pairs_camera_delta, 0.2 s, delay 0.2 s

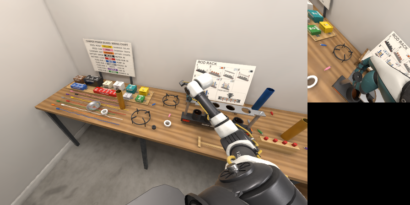R 244 -30 796, 0 74 67, 8 -67 74, 25, tips 15 26 124, 24 65 125, 5 67 126, -10 41 58, -21 40 53. Base. Head -28 42. Camera 763, 0 -74 -67

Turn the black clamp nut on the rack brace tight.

position x=-1 y=+0 z=-1 rotation rx=-0.2 ry=+18.8 rz=+16.2 grip=-16 thumb thumb_x=+4 thumb_y=+33 thumb_z=-13 index index_x=-2 index_y=-17 index_z=-6 middle middle_x=+0 middle_y=-18 middle_z=-8 ring ring_x=-1 ring_y=+1 ring_z=-2 little little_x=+0 little_y=+0 little_z=-1 | base forward=+0 left=+0 turn_left=+0.0
